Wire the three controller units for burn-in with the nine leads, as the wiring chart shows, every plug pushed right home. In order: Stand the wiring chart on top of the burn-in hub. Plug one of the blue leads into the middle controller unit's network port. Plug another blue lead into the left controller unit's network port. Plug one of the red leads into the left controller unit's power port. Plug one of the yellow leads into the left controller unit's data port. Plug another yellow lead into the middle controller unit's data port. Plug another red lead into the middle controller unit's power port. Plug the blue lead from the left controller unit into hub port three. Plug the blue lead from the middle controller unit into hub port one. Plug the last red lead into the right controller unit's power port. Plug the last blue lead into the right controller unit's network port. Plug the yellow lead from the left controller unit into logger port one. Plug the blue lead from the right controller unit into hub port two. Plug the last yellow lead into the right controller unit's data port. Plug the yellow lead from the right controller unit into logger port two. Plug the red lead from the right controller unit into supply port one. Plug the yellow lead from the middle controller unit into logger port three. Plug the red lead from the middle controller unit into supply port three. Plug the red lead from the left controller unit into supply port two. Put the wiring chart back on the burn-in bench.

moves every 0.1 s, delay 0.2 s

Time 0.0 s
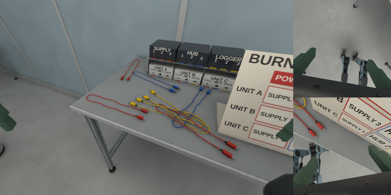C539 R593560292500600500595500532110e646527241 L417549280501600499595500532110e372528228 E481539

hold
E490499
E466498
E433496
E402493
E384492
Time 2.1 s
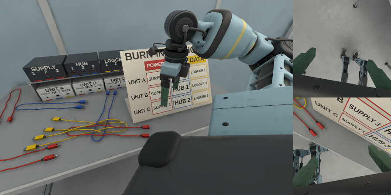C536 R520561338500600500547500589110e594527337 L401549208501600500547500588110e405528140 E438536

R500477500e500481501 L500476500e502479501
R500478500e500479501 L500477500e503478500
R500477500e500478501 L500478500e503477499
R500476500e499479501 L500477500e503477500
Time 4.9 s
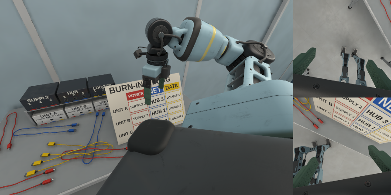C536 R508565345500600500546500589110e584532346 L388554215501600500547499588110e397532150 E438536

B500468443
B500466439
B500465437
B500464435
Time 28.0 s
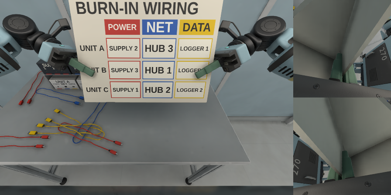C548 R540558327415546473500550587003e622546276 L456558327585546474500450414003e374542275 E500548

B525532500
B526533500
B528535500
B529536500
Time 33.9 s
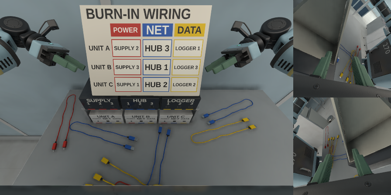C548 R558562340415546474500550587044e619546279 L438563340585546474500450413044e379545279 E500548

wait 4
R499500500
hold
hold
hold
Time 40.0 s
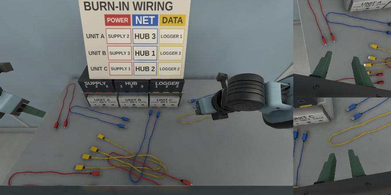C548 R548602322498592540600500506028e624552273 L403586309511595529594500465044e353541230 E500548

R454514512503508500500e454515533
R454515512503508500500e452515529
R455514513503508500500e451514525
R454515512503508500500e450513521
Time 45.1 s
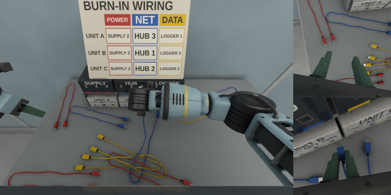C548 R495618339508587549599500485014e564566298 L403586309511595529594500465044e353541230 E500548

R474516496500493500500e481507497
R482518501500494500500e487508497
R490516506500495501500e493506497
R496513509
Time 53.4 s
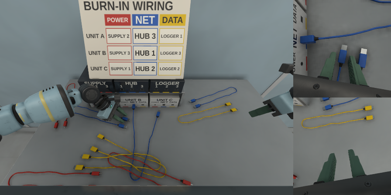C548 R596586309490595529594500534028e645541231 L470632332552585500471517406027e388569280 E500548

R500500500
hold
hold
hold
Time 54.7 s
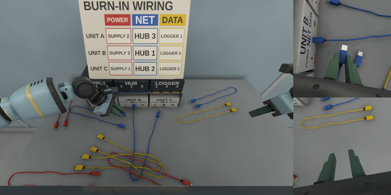C548 R596586309490595529594500534028e645541231 L468619332551585508489516402014e382562278 E500548

L485480501497472500500
L483484501497472499500e486488489
L481488502497472499500
L478493502497472499500
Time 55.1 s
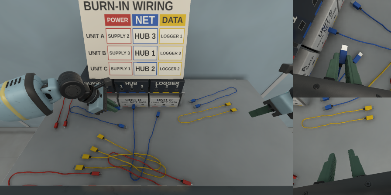C548 R596586309489595529594500534028e645541231 L461610332545586525530512405014e375557273 E500548

L477498503498473499500
L478505503498473498500
L480510502498472498500
L483515501499472498500
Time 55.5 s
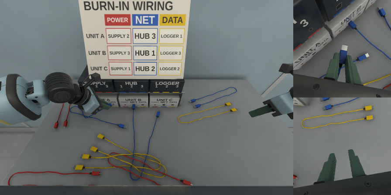C548 R596586309490595529594500534028e645541231 L451609333533586538566508425014e371556268 E500548

L486519501499472498500
L487521502499472497500
L488522503499472497500e505512502
L490521505499475498500e508511505
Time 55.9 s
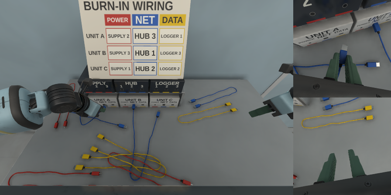C548 R596586309490595529594500534028e645541231 L445617334517586547592504460014e371562267 E500548

L493519507499478498500e509512506
L495516509500483498500
L497512510500488499500
L499507509500493499500
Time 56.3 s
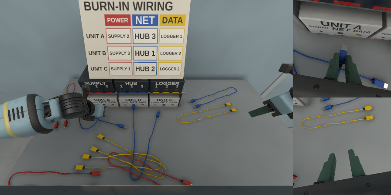C548 R596586309490595529594500534028e645541231 L441626337503587550600501492014e375567269 E500548

L500504506500496500500
L501502503
hold
hold
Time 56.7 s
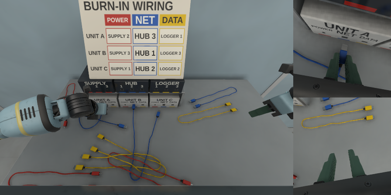C548 R596586309490595529594500534028e645541231 L441628340500587550600500500014e378569271 E500548

hold
L499500501
L498501503499500499500
L498502506498499499500
L498502508497499500500
L499501508
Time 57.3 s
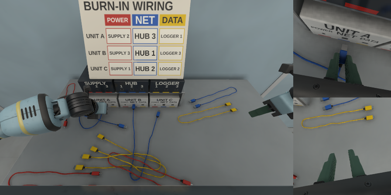C548 R596586309490595529594500534028e645541231 L440629341500587549600500501014e378569271 E500548

L499500508499500500500
L500500508
L500500507
L500500505
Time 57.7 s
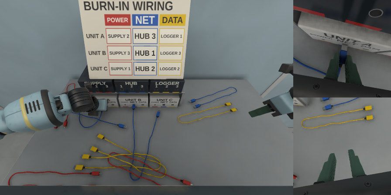C548 R596586309490595529594500534028e645541231 L440629345500589547600500501014e380568273 E500548

L500500505
hold
hold
L499500503
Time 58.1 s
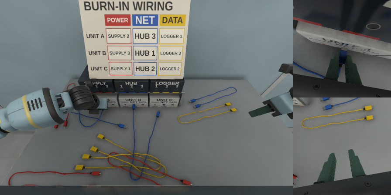C548 R596586309490595529594500534028e645541231 L440629346500589546600500501014e380569274 E500548

L499500504
L500500507
L500500509
L499500511
L499500511
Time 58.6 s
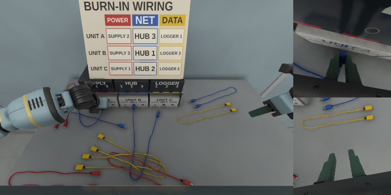C548 R596586309490595529594500534028e645541231 L440629347500589546600500501014e381569275 E500548

L499500510
L499500511
hold
L499499511
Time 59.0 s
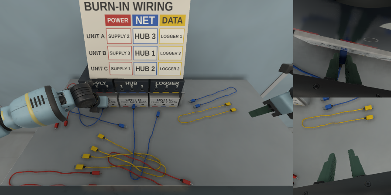C548 R596586310490595529594500534028e645541232 L440629348500590544600500500014e382569276 E500548

hold
hold
L499499507
L499499504
L499499503
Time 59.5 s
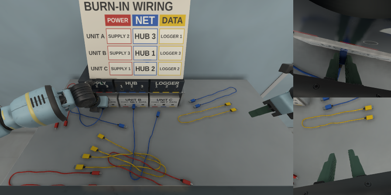C548 R596586310490595529594500534028e645541231 L440629348500590544600500500014e382569276 E500548

L499499503502500500515
L499499503502500500514
hold
hold
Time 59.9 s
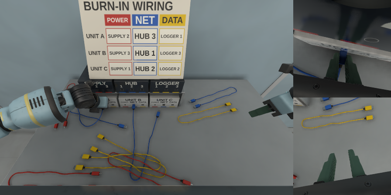C548 R596586309490595529594500534028e645541231 L440629348500589546600500500020e381569275 E500548

hold
hold
hold
hold
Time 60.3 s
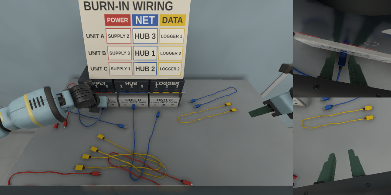C548 R596586309490595529594500534028e645541231 L440629348500588547600500500028e381569275 E500548

L500496498500500500497
L500492495500500500507
L500486491500503500514e492490497
L500482488500507500500
L499481488500513500486
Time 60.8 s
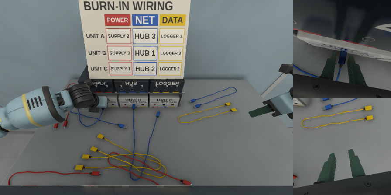C548 R596586309490595529594500534028e645541231 L440626347500588547600500500031e379567274 E500548

L497484489500519500500
L494488492500524500500
L491492495500526500500
L487496497500527500500
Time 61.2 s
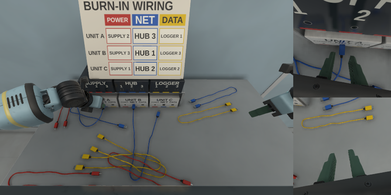C548 R596586309489595529594500534028e645541231 L439619342511588546597500477024e372561268 E500548

L485498497500528500500
L484500496500528500500
L483500496500528500500
L484500497500528500500
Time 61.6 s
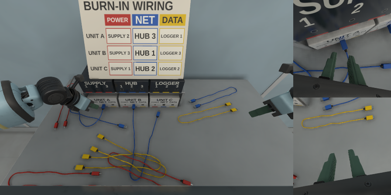C548 R596586309490595529594500534028e645541231 L433617340529588537579500439024e367558262 E500548

L484500497500528500500
L484501496500529500500
L484501496500529500500e502498504
L484500497500528500500
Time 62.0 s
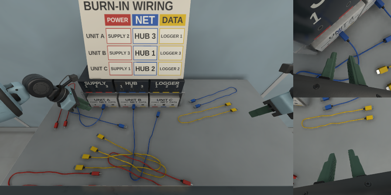C548 R596586309490595529594500534028e645541231 L426617338542588522547499412024e366557260 E500548

L484499497501528500500
L484500497501528500500
L483501497500528500500
L484500497500528500500
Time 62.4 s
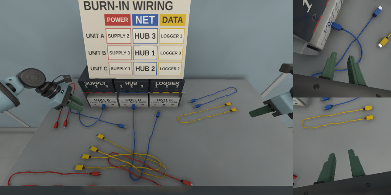C548 R596586309490595529594500534028e645541231 L418617337548587503506500400024e368557264 E500548

L484500496500528500500
L484500496500528500500
L484500497500528501500e515496518
L483500497500528501500
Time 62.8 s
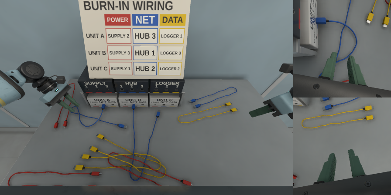C548 R596586309490595529594500534028e645541231 L411617335546587482463500407024e374558271 E500548

L483500497500528500500
L484501496499528500500
L485500497499528500500
L486503497500527500500
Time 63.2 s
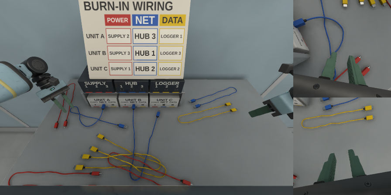C548 R596586309490595529594500534028e645541231 L403617333533587462424500435024e381557278 E500548

L487506496500525500500
L491509495500521501500
L495511495500516501500
L498510495500510500500
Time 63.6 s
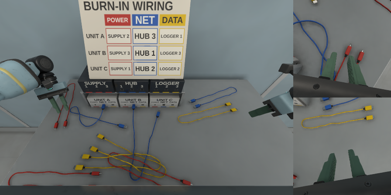C548 R596586309490595529594500534028e645541231 L398619332516587453406500467024e385558282 E500548

L499508496500505500500
hold
hold
hold
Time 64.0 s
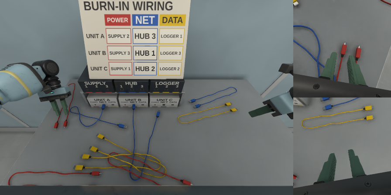C548 R596586309490595529594500534028e645541231 L397623330511586451403500477024e385559282 E500548

L500504498e498498500
L500509496
L500514494
L501518492
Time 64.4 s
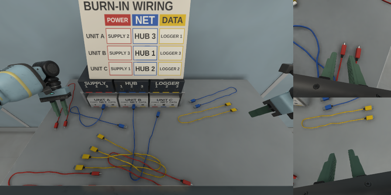C548 R596586309490595529594500534028e645541231 L397624329511586451403500477024e385559281 E500548

L501518492
L501515493
L501510494
L501506496
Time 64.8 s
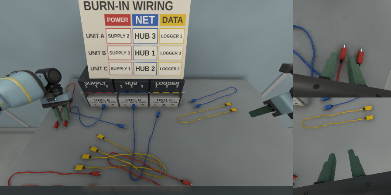C548 R596586309490595529594500534028e645541231 L397631326511587451403500477024e383562279 E500548

hold
hold
L500502500500499500476
hold
L500502500500500500500
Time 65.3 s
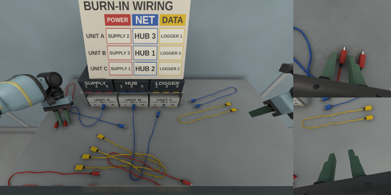C548 R596586309490595529594500534028e645541231 L397633325512587451403500476024e383563279 E500548

L499502499
hold
hold
L499499499
L499494499
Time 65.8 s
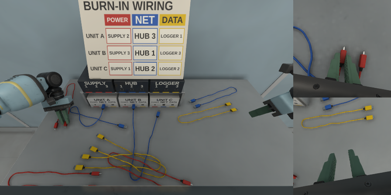C548 R596586309490595529594500534028e645541231 L398633325512587452403500476011e383563279 E500548

L499487500500499500500
L500481500500497500500
L502478500500492500500
L504478501500487500500
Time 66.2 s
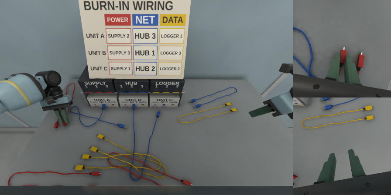C548 R596586309490595529594500534028e645541231 L397629324512587452403500475011e381561277 E500548

L505480501499482499500
L507482502499478499500e490491492
L509484503500475500500
L510485503500473500500
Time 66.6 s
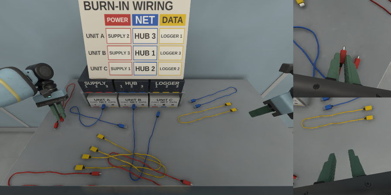C548 R596586309490595529594500534028e645541231 L399620325523586455411500454011e377557274 E500548

L510485502500473499500
L510485502500473499500
L510487503500473500500
L511489504500472500500
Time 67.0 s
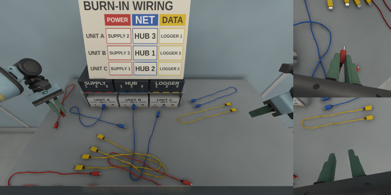C548 R596586309490595529594500534028e645541231 L404613326539587468437500422011e370555268 E500548

L513491504500472499500
L514494504500473499500e489495484
L516497505500473500500e490494485
L517499506500473500500e492496486
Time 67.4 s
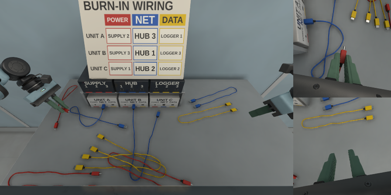C548 R596586309490595529594500534028e645541231 L410608328549587490480500402011e365554260 E500548

L517501505500473500500e493498487
L516501505500472500500e493497487
L515504504500472499500
L513505505500473499500
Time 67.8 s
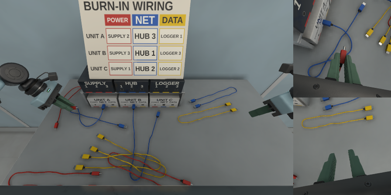C548 R596586309490595529594500534028e645541231 L416608331549587508516500401011e362552255 E500548

L511510504500473500500
L510513503500473500500
L509515502500472500500
L509515503500472500500
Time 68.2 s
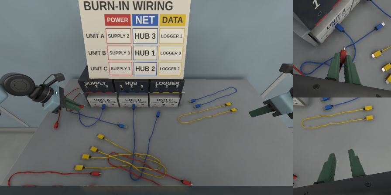C548 R596586309490595529594500534028e645541231 L422613332540587529559500420011e361553252 E500548

L509515503500473499500
L509516503500472499500
L508515504500472500500
L508514504500473500500e511512516
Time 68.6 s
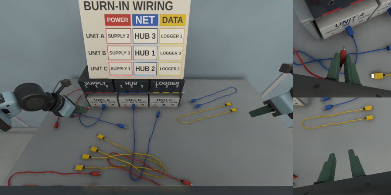C548 R596586309490595529594500534028e645541231 L426618334527587542584500446011e362557254 E500548

L506514506500474500500e513512517
L504513509500476500500
L502511510500482500500
L501510510500488500500
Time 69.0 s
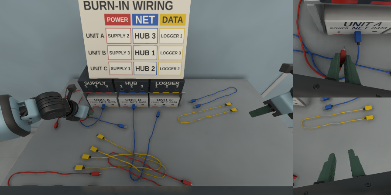C548 R596586309490595529594500534028e645541231 L429625336508587549599500484011e368563261 E500548

L501506508500493500500
L500504505
hold
L500500501
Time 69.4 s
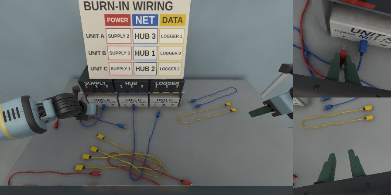C548 R596586309490595529594500534028e645541231 L430629340500587550600500500011e372566265 E500548

hold
L500500500
hold
L499500501
L498500503
L498499505
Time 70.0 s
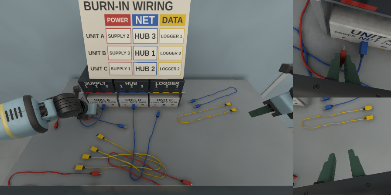C548 R596586309490595529594500534028e645541231 L429629340500587550600500500011e372566265 E500548

L497499507499499500500
L497500508
L498500508
L500500508
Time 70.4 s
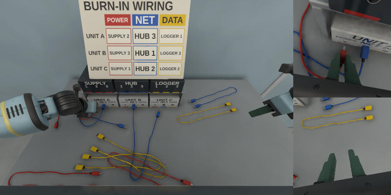C548 R596586309490595529594500534028e645541231 L428629343500587549600500501011e372566266 E500548

L500500509
L500500509
L500500510
L500500511
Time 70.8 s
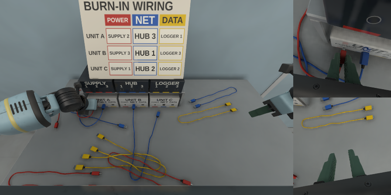C548 R596586309490595529594500534028e645541231 L428629347500588548600500501011e374566268 E500548

L499500512
L499500510
L499500511
hold
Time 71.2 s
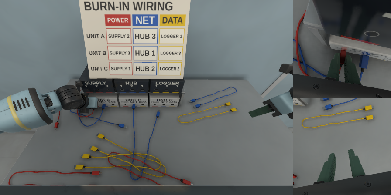C548 R596586310490595529594500534028e645541232 L428629348500588547600500500011e375566270 E500548

L500500511
hold
hold
L500499507
